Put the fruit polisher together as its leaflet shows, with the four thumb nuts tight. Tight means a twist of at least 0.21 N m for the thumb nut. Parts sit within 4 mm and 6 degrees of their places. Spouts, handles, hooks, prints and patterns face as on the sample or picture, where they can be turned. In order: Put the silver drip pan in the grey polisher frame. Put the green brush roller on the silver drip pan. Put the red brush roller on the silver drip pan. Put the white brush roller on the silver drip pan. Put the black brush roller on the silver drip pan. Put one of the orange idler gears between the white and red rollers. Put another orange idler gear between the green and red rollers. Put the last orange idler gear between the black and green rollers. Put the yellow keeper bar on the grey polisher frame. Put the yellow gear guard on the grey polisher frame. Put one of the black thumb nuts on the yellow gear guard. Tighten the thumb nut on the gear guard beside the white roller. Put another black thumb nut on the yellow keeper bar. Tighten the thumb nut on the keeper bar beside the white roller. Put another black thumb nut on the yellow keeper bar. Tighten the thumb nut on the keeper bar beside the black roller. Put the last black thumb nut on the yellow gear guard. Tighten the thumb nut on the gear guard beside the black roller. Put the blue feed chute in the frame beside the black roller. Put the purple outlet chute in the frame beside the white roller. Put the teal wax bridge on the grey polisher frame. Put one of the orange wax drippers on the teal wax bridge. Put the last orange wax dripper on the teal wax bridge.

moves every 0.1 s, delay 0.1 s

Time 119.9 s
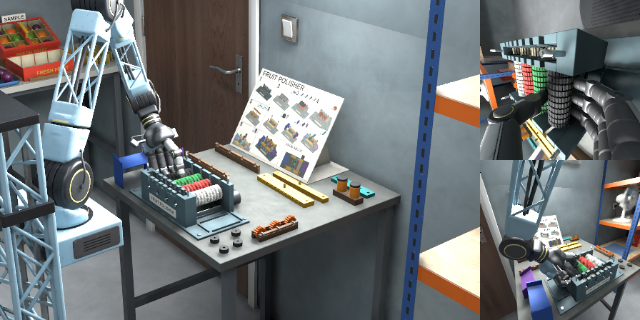C524 R449758814542573446457568559044t500466676i530532678m500532678r470533678e404614786

Rm500501500r500501500
hold
R498497502t500499500
R495492505m500501500
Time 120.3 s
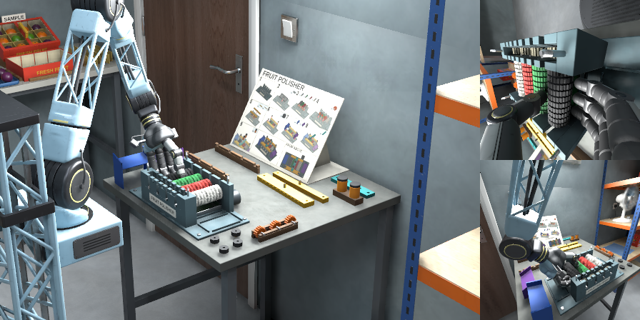C524 R449758814542573446457568559047t500464676i530535678m500534678r470535678e404614786

R491484512
R486474520
R480465527e493494490
R476458532e493494490
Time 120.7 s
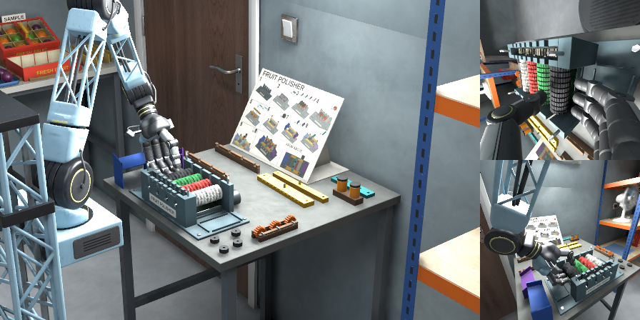C524 R444750820542573446457568559048t500464676i530535678m500535678r470535678e402612784

R476456533e495496492
R478460531
R482469524
R488478516e501500500
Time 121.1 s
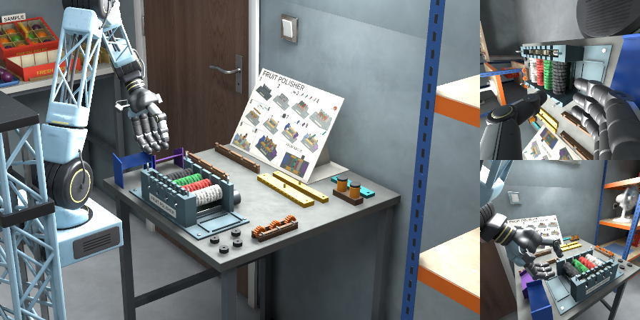C524 R435733832542573446457568559048t500464676i530535678m500535678r470535678e399610780

R493487509
hold
hold
hold
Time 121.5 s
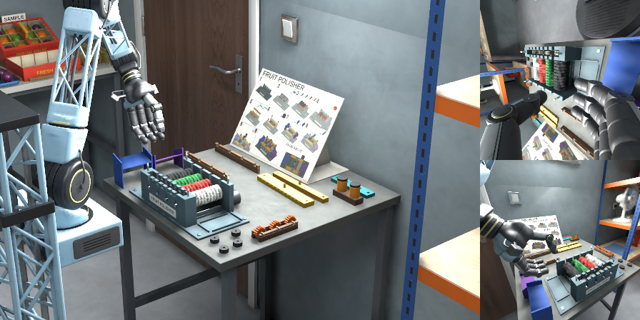C524 R432729835542573446457568559048t500464676i530535678m500535678r470535678e399610780

hold
Rt500497502i500505501m500502501r500505501
Rt500483505i500521503m500516504r500520503
Rt500463505i500552500m500531504r500552500
Rt500451500i500575484m500545500r500578482
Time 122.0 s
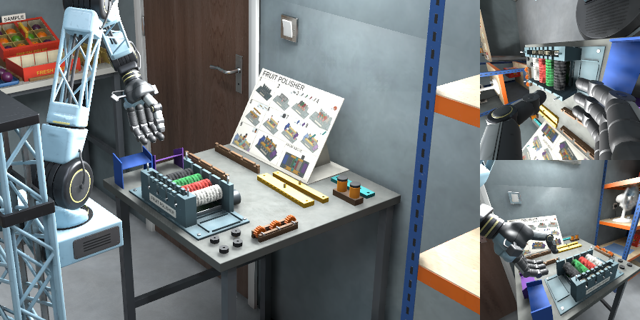C524 R432729835542573446457568559057t500459678i530541680m500539680r470541680e399610780

Rt500459496i500566476m500540496r500566477
Ri500539479
Rt500488496i500517488m500511497r500515488
hold
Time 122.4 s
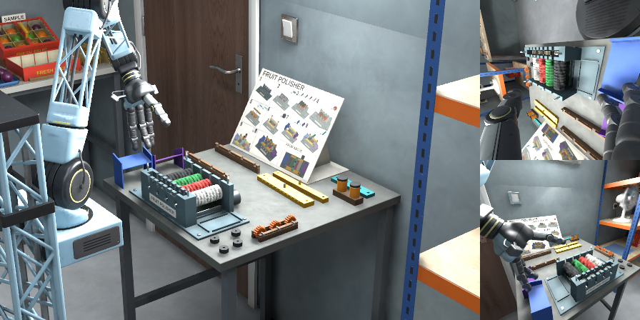C524 R432729835542573446457568559151t500412678i530619662m500587679r470619662e399610780

Rt500498498r500503497
R501496500501501501500t500503499m500497499
R502490499502504501500t500507500m500493500
R508486495503507502500t500509500m500491500
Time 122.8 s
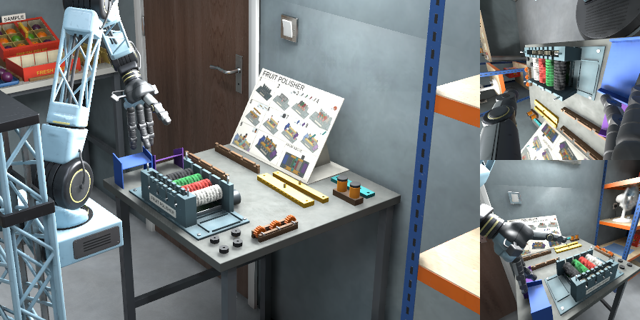C524 R432728836541573446457568559152t500409676i530625657m500589678r470621660e399610779

R517488489504510503500t500510500m500490500
R528495480505514503500t500510499m500490499r500503497
R539502472506516503500t500508499m500490499
R547508467508518504500t500507500m500490500
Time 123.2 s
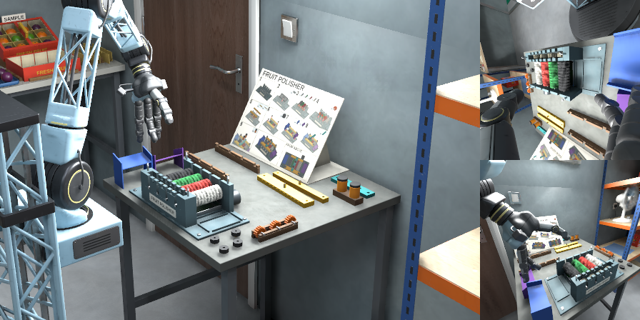C524 R439724832531578445463563569132t500421676i530625657m500576678r470621660e401608774

R553511463509519504500t500506500m500490500
R555512462509520503500t500506500m500489501
R555511461510520502500t500507499m500488500
R555511461510521501500t500508499m500488500
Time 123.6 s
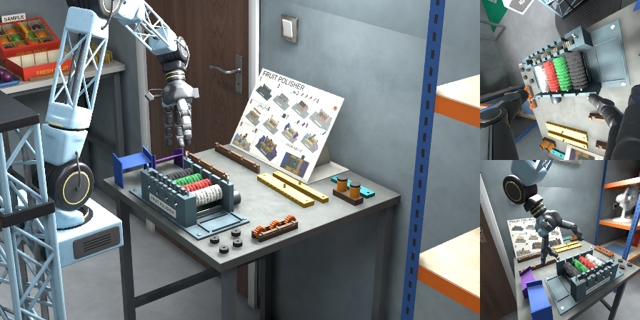C524 R459728818512585449481553583112t500428676i530625657m500564678r470621661e407607767

R555511461510521500500t500508500m500489500
R554512462510520499500t500508500m500489500
R553512461510520498500t500509500m500489500
R553512460510520498500t500510500m500488500
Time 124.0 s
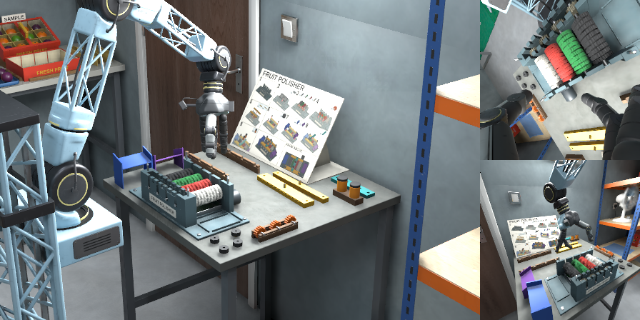C524 R481733803497592460506540591090t500437676i530625657m500550678r470620661e415607761

R554512460509520497500t500510500m500488500
R554512461509520496500t500509500m500488500
R553512461509520496500t500509500m500488500
R553512461509520495500t500510500m500495500
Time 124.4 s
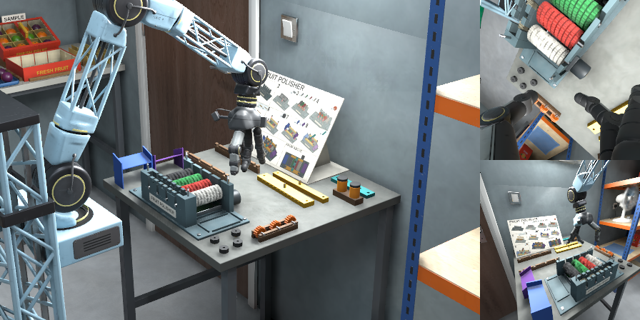C524 R503738787491596474534528590065t500447676i530625657m500536678r470620661e425610757

R553512460509520494500t500511500m500495500
R549513463508520494500t500512500m500498500
R544517467507520493500t500512500
R535521475506518493500t500508500m500499500
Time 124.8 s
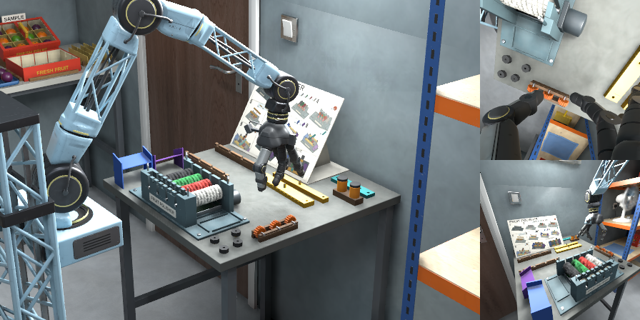C524 R524743772491599489560514579047t500459676i530625657m500529678r470620661e436614752

R524524481506515494500t500504499i500499501m500492498r500503497
R515524489504511495500t500501500i500500499m500499500r500504496
R508521495503508496500t500504500m500501500
R503515499502505497500t500505499i500499500m500497499r500504496
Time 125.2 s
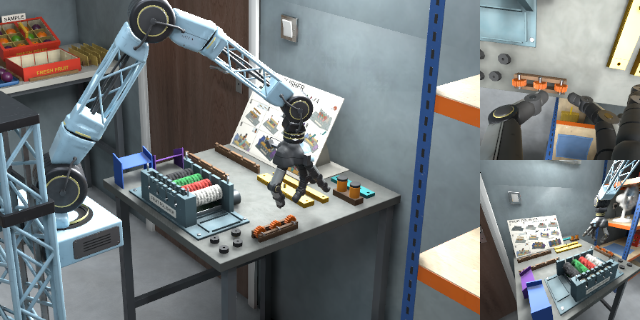C524 R536753764497600498576504564035t500466676i530624657m500524677r470620661e445618750

R500509499501503498500t500510498i500498502m500488496r500500499
R500505500t500502500i500505496m500502500r500505495
R500502501500501499500i500505496m500506502r500505496
Ri500505496r500506495
